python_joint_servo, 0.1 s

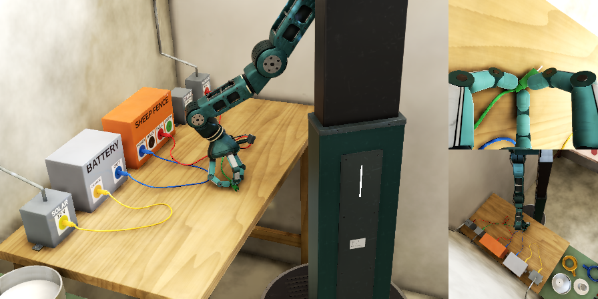R joints -88 27 37 -1 -99 -57, 18 321 6, -52 -14 -84, -63 73 27, 15, tips 0 -17 136, 13 8 135, -14 8 135. Torso joints 817. Base. Camera -1497 538 983, 87 -11 -49, -16 -98 -6
arm.servo_j([-1.535, 0.469, 0.645, -0.024, -1.725, -0.994])
arm.gripper.move(0.015)
arm.move_thumb(0.000, -0.017, 0.136)
arm.move_index(0.013, 0.008, 0.135)
arm.move_middle(-0.014, 0.008, 0.135)
torso.move(0.817)
base.move(0.000, 0.000, 0.000)

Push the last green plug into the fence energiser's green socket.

arm.servo_j([-1.535, 0.471, 0.639, -0.024, -1.724, -0.995])
arm.gripper.move(0.003)
arm.move_thumb(0.000, -0.012, 0.134)
arm.move_index(0.008, 0.004, 0.132)
arm.move_middle(-0.008, 0.005, 0.132)
base.move(0.000, 0.000, 0.001)
